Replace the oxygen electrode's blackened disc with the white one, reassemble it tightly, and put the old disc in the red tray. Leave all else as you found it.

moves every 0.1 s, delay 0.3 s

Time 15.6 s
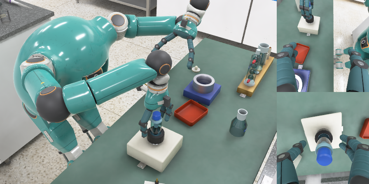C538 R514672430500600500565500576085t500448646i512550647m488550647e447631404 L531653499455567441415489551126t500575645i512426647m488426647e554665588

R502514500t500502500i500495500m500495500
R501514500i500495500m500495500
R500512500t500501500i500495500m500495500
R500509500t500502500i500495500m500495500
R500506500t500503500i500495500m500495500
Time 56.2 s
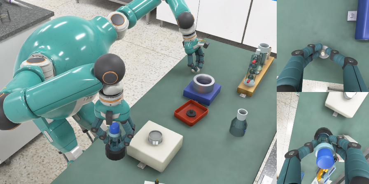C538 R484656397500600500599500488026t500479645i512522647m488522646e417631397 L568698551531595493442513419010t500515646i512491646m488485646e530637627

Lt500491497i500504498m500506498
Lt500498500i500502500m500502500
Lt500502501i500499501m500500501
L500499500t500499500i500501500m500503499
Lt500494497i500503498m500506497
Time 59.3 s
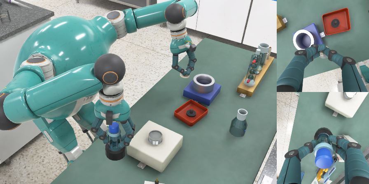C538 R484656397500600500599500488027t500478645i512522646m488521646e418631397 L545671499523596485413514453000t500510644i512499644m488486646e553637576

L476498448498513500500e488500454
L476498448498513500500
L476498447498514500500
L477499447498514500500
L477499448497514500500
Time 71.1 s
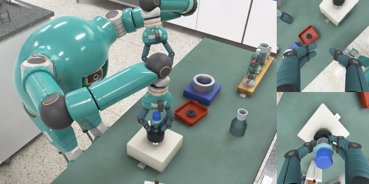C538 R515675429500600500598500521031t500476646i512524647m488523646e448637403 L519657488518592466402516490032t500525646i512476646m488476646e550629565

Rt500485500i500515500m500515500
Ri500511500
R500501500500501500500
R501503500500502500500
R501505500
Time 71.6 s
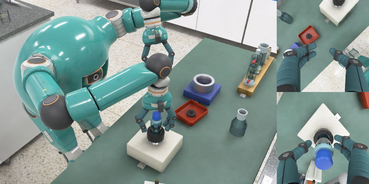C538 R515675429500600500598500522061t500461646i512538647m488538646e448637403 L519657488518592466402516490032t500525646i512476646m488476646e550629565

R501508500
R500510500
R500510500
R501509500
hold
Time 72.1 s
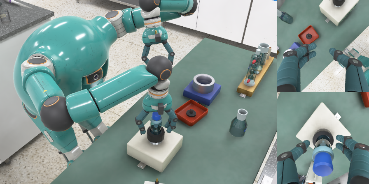C538 R515678429500600500598500520067t500458646i512541647m488541646e448638403 L519657488518592466402516490032t500525646i512476646m488476646e550629565

R500502501
hold
hold
R500496500
R500492500
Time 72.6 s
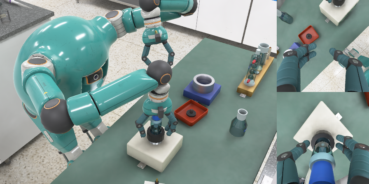C538 R515681430500600500598500520067t500458646i512541647m488541646e448640403 L519657488518592466402516490032t500525646i512476646m488476646e550629565

R499489500
R499488499
R499489499
R500492500
R500496500
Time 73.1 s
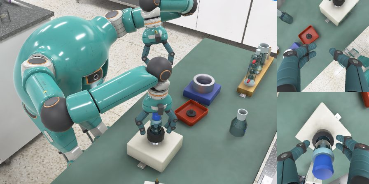C538 R515677429500600500598500520067t500458646i512541647m488541646e448639403 L519657488518592466402516490032t500525646i512476646m488476646e550629565

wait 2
Rt500505500i500495500m500495500
R500500500500499500500
Ri500495500m500495500
R500500500500500500500t500505500i500495500m500495500
Rt500505500i500495500m500495500
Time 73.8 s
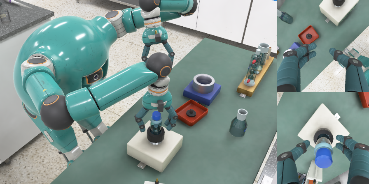C538 R515674429500600500598500520066t500458646i512541647m488541646e449637403 L519657488518592466402516490032t500525646i512476646m488476646e550629565

Rt500505500i500495500m500495500
Rt500506500i500495500m500495500
Rt500506500i500495500m500495500
Rt500506500i500495500m500495500
Rt500506500i500494500m500495500
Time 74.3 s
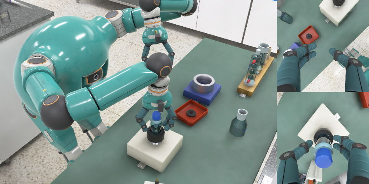C538 R515674429500600500598500521050t500466646i512533647m488533646e449637403 L519657488518592466402516490032t500525646i512476646m488476646e550629565

Rt500506500i500494500m500495500
Rt500506500i500494500m500495500
Rt500506500i500494500m500495500
R500501500t500501499i500499499m500495500
Rt500502499i500498499m500499500
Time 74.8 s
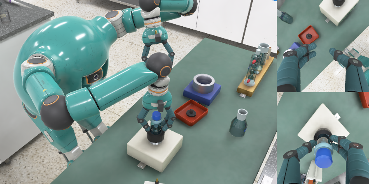C538 R515674429500600500598500521034t500475646i512526647m488526646e449637403 L519657488518592466402516490032t500525646i512476646m488476646e550629565

Rt500506498i500495498m500497499
R500501500t500511497i500493498m500495498
Rt500510497
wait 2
R500498499t500508498
R500496499e499495501
R500498500
R500501500
R500503500
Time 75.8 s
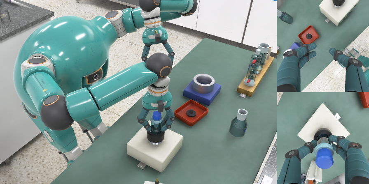C538 R515674429500600500598500521028t500478645i512524646m488523646e448637403 L519657488518592466402516490032t500525646i512476646m488476646e550629565

Rt500509497i500492498
R500501500
hold
Rm500494498
Rt500509497
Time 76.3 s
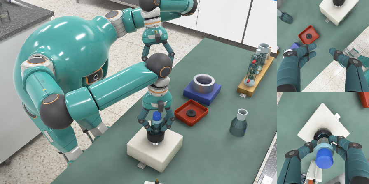C538 R515675429500600500598500521028t500478646i512524646m488523646e448636403 L519657488518592466402516490032t500525646i512476646m488476646e550629565

R500501500t500510497
hold
Ri500491498
hold
R500499500
R499497500
R500497500m500493499
R500499500
R500502500t500511497
Rm500493498
R500502500
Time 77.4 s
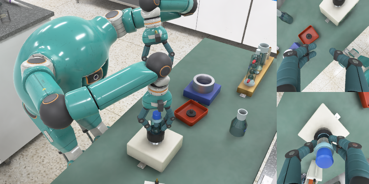C538 R515674429500600500598500521028t500478646i512523647m488523646e448636403 L519657488518592466402516490032t500525646i512476646m488476646e550629565

hold
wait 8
R500498499
R500496499
R500498500
R500501501
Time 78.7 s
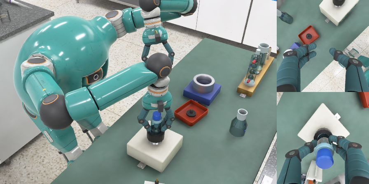C538 R515675429500600500598500521028t500478646i512524647m488523646e448637403 L519657488518592466402516490032t500525646i512476646m488476646e550629565

R500503500
hold
R500501500
hold
hold
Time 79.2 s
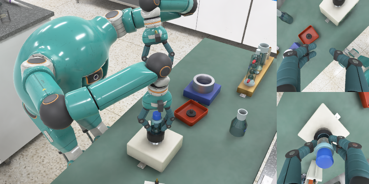C538 R515674429500600500598500521028t500478646i512524647m488523646e448637403 L519657488518592466402516490032t500525646i512476646m488476646e550629565

R500498500
R500496500
R500498500
R500502500
R500503500
R500502500
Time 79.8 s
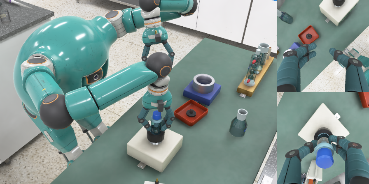C538 R515674429500600500598500521028t500478646i512524647m488523646e448636403 L519657488518592466402516490032t500525646i512476646m488476646e550629565

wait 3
Rt500505498i500495499m500496499
Rt500499500i500499500m500499500
Rt500498500i500502500m500502500
R500501500500499500500t500498500i500503500m500503500
Rt500497500i500504500m500504500
Rt500491500i500508500m500508500
R500499500500499500500t500484500i500515500m500515500
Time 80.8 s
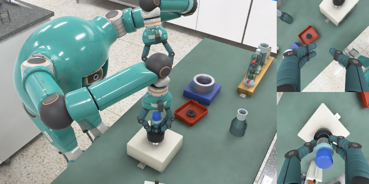C538 R515675429500600500598500521030t500476646i512524647m488523646e448637403 L519657488518592466402516490032t500525646i512476646m488476646e550629565

Rt500484500m500514500
R500501500500501500500
R500502500500502500500
R500504500
R500505500
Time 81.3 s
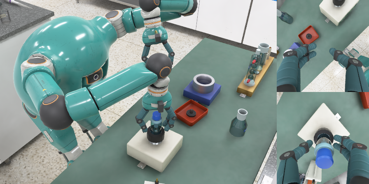C538 R515675429500600500597500523057t500462646i512537647m488537647e448637403 L519657488518592466402516490032t500525646i512476646m488476646e550629565

R501507500
R501509501
R501510501
R501509501
R500506501
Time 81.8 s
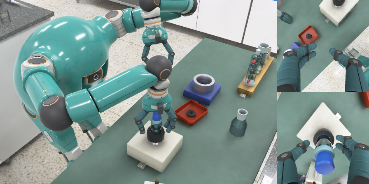C538 R515677429500600500598500521066t500457646i512541647m488541647e448638403 L519657488518592466402516490032t500525646i512476646m488476646e550629565

R500502500
hold
hold
Rt500504500i500496500m500496500
Rt500505500i500495500m500495500
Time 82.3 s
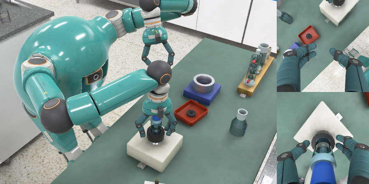C538 R515681429500600500598500521066t500457646i512541647m488541647e448640402 L519657488518592466402516490032t500525646i512476646m488476646e550629565

Rm500495500
Rt500505500i500495500m500495500
Rt500505500i500495500m500495500
Rt500505500i500495500m500495500
Rt500500499i500495500m500499500
Rt500507498i500495499m500495499
Rt500522494i500485496m500485497
Rt500534488i500475493m500475493
Rt500536486i500473492m500473492
R500499500500501500500t500536486i500472492m500472492
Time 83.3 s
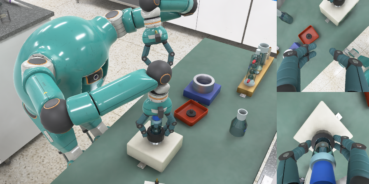C538 R515681429500600500598500521052t500464645i512533647m488534646e448640402 L519657488518592466402516490032t500525646i512476646m488476646e550629565

Ri500471491
R501499500500503500500
R501499500500506500500
R501499500500515500500
R500499500500526500500
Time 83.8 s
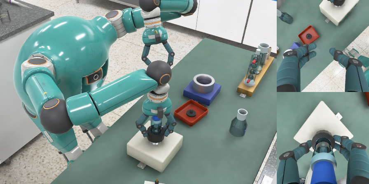C538 R515681429501600500598500520049t500467645i512532646m488533646e448640402 L519657488518592466402516490032t500525646i512476646m488476646e550629565

R500499500500539500500e500495501
R501499500500549501500
R501500500500553501500e498493501
R500500500500554500500
R500499500500554500500
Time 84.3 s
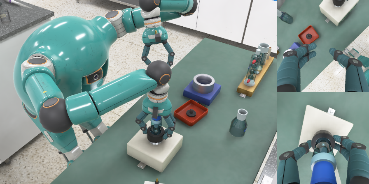C538 R515681429501600500596499472049t500467645i512532646m488532646e448639402 L519656488518592466402516490032t500525646i512476646m488476646e550629565

R500499500500554501500
R500500499500554501500
R500499499500554500500e498494501
R500499499500554500500
R500499499500554500500
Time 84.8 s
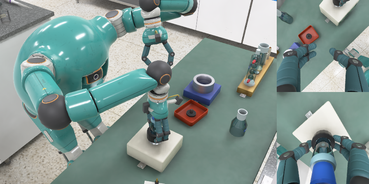C538 R515681430500600500527500404049t500467645i512532646m488532646e447636403 L519657488518592466402516490032t500525646i512476646m488476646e550629565

R500499499500554500500e500493502
R500499499500553500500
R499499499500553500500
R499499499500554500500
R499499499500554500500e498491502
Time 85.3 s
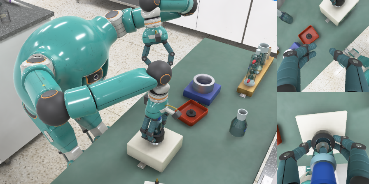C538 R516681430501600500433500426049t500467645i512532646m488532646e447633403 L519657488518592466402516490032t500525646i512476646m488476646e550629565

R499499499500554500500
R499499500500554500500
R499499500500554501500
R499499500500554501500
R499499500500554500500e498492502
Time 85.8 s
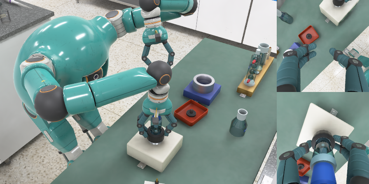C538 R516681430501600500402501518049t500467645i512532646m488532646e446630404 L519657488518592466402516490032t500525646i512476646m488476646e550629565

R499499500500553500500
R499499500500553500500
R499499500500554500500
R499499500500554500500
R499499500500554501500e499491504
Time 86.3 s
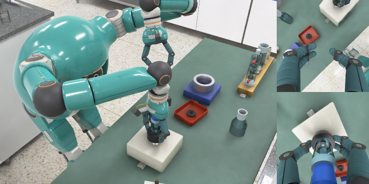C538 R516681429500600500462500593049t500467645i512532646m488532646e445627405 L519657488518592466402516490032t500525646i512476646m488476646e550629565

R500499500500552501500
R500499500500544500500
R500499500500533500500
R500499500500518500500
R500499500499506500500
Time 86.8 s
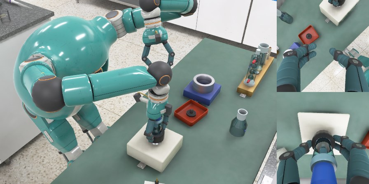C538 R515681429500600500556500583049t500467645i512532646m488532646e445624406 L519657488518592466402516490032t500525646i512476646m488476646e550629565

hold
R500499500500500500500
Rt500527491i500478494m500478494
Rt500510498i500492499m500492499
R500499500500499500500t500499500i500501500m500501500
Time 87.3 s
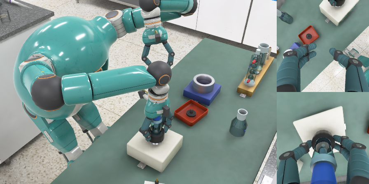C538 R515681429501600500574500568049t500467645i512532646m488532646e445623407 L519657488518592466402516490032t500525646i512476646m488476646e550629565

Rt500498500i500502500m500502500
R500500500500496500500t500497500i500503500m500503500
R500500500500487500500t500497500i500504500m500504500
R500500500500476500500t500495500i500506500m500505500
R500500500500463500500i500504500
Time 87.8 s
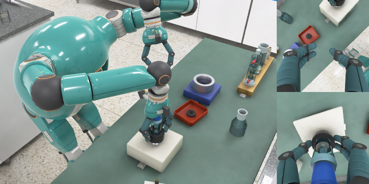C538 R515681429501600500573499569054t500464645i512535647m488535647e444623407 L519657488518592466402516490032t500525646i512476646m488476646e550629565

R500500500500453500500e500504498
R500500500500448500500
R500500500500447500500
R500501500500447500500
R500500500500447500500e501504499
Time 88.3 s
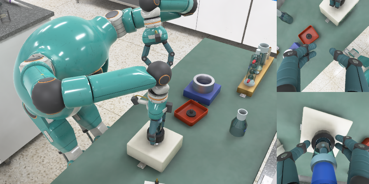C538 R515681429501600500518500598064t500459645i512539647m488540647e445625406 L519656488518592466402516490032t500525646i512476646m488476646e550629565

R500500501500448500500 L500500500
R500499501500448500500
R500500500500447500500
R500501500500447500500
R500500500500448500500e500503499
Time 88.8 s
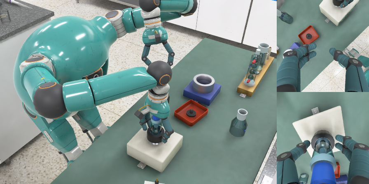C538 R515681430500600500427500569064t500459645i512539647m488540647e445628405 L519657488518592466402516490032t500525646i512476646m488476646e550629565

R500500500500448500500
R500499501501447499500
R500500501501447500500
R500500500500447500500e500503499
R501500500500448499500
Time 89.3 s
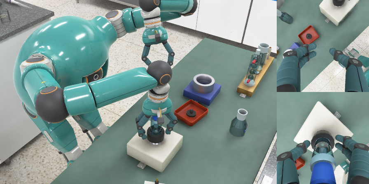C538 R515681430500600500403500477064t500459645i512539647m488540647e446631404 L519657488518592466402516490032t500525646i512476646m488476646e550629565

R500500500500448499500
R500501500500447500500
R500500500500447500500
R500500500500449500500e501502500
R500500500500457500500
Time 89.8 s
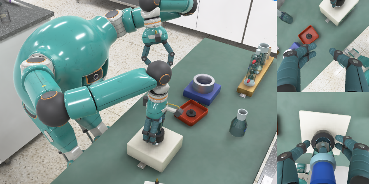C538 R515681430501600500466500406064t500459645i512539647m488540647e447634403 L519657488518592466402516490032t500525646i512476646m488476646e550629565

R500500500500468500500
R500500500500482500500
hold
R500500500500499500500
hold
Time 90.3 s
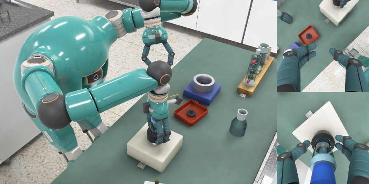C538 R515681430500600500541500409064t500459645i512539647m488540647e447636403 L519657488518592466402516490032t500525646i512476646m488476646e550629565

Rt500504500i500496500m500496500
R500500500500501500500t500505500i500495500m500495500
Ri500495500m500495500
R500500500500503500500t500505500i500495500m500495500
R500500500500506500500t500505500i500495500m500495500
R500500500500515500500t500500501i500495500m500495500
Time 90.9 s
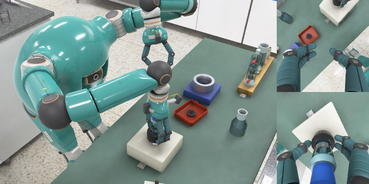C538 R515681430500600500543500410057t500462645i512536647m488537647e447636403 L519657488518592466402516490032t500525646i512476646m488476646e550629565

R500500500500526500500t500506499i500495499m500495499
R500500500500539500500t500521495i500485497m500485497
R500500501500548500500t500534488i500476493m500476493e498493501
R500500500500552500500t500536487i500473492m500473492
R499500500500553500500t500536486i500471491m500471491
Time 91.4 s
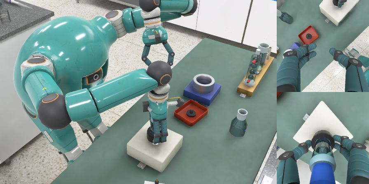C538 R516681429500600500514500401052t500464645i512533647m488533647e447636403 L519657488518592466402516490032t500525646i512476646m488476646e550629565

R499499500500553500500
R499499500500553501500m500471491
R499499500500554501500e499493502
R499499501500554500500
R499499501500553500500
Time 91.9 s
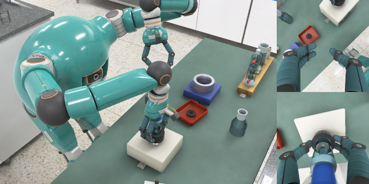C538 R516681430501600500426500433049t500467645i512532647m488533646e447633403 L519657488518592466402516490032t500525646i512476646m488476646e550629565

R499499501500553500500
R499499501500553500500e498492502
R499499501500553500500
R500499501500553501500
R500499501500553501500
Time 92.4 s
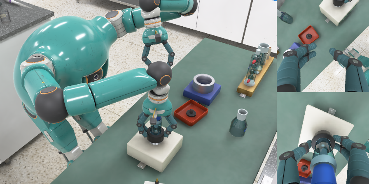C538 R516681429501600500404501527049t500467645i512532647m488533646e446631404 L519657488518592466402516490032t500525646i512476646m488476646e550629565

R500499501500553500500
R500499501500553500500e499491503
R500499501500553500500
R500499501500553500500
R500499501500553500500
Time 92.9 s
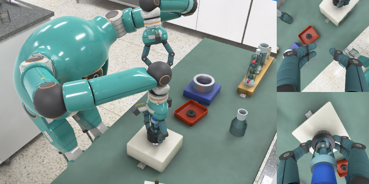C538 R515681429500600500470500595049t500467645i512532647m488533646e445628405 L519657488518592466402516490032t500525646i512476646m488476646e550629565

R501499501500552500500
R501499501500544500500
R501499500500533500500e499493503
R501499500500518500500
hold
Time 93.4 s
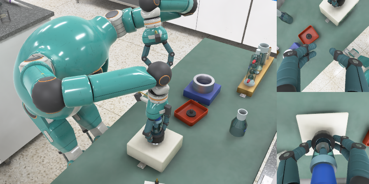C538 R515681430500600500562500578049t500466645i512532647m488533646e445624406 L519657488518592466402516490032t500525646i512476646m488476646e550629565

R501499500500501500500
hold
hold
Rt500527491i500478494m500478494
Rt500510498i500492499m500492499
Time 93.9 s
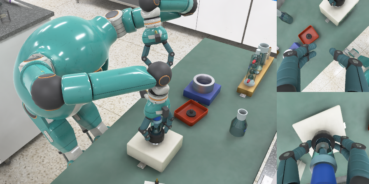C538 R515682430500600500579500562049t500466645i512532647m488533646e445623407 L519657488518592466402516490032t500525646i512476646m488476646e550629565

R501499500500498500500t500499500i500501500m500501500
R500499500500495500500t500498500i500502500m500502500
R500500500500486500500t500498500i500503500m500504500
R500500500500476500500t500497500i500504500m500504500
R500500500500463500500t500495500i500506500m500505500
R500500500500452500500
R500501500500447500500t500498500
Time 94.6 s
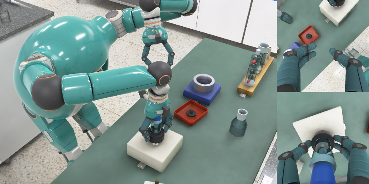C538 R515681430500600500572500569055t500463645i512534647m488535646e445623407 L519657488518592466402516490032t500525646i512476646m488476646e550629565

R500500500500446499500e500504498
R500500500500447500500
R500500500500447500500
R500501500500446500500
R500500500500446500500e501504499
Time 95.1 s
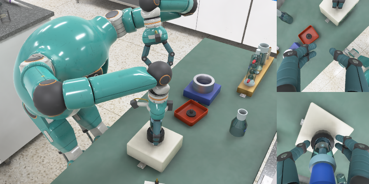C538 R516681430500600500494500600064t500459645i512540647m488539646e445626405 L519657488518592466402516490032t500525646i512476646m488476646e550629565

R500500500500447500500
R500500500500447500500
R500500500500446500500
R500500500501446500500
R500500500501447500500e500503499
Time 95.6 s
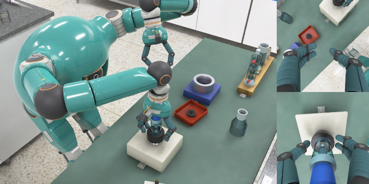C538 R516681430500600500412500548064t500459645i512540647m488540646e446629405 L519657488518592466402516490032t500525646i512476646m488476646e550629565

R500500500500447499500
R500500500500446499500
R500500500500446500500
R500500500500447500500
R500500500500447500500e502503500
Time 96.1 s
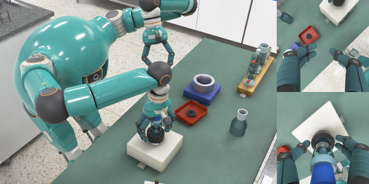C538 R516681430501600500412501452064t500459645i512540647m488540646e446632404 L519657488518592466402516490032t500525646i512476646m488476646e550629565

R500500500500446500500
R500500501500448500500
R500500500500457500500
R500500500500467500500e500500500
R500500500500482500500
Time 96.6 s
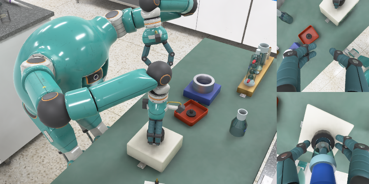C538 R515681430500600500495500400064t500459645i512540647m488540646e447635403 L519657488518592466402516490032t500525646i512476646m488476646e550629565

R500500500500494500500
hold
hold
Rt500504500i500496500m500496500
R500500500500501500500t500505500i500495500m500495500
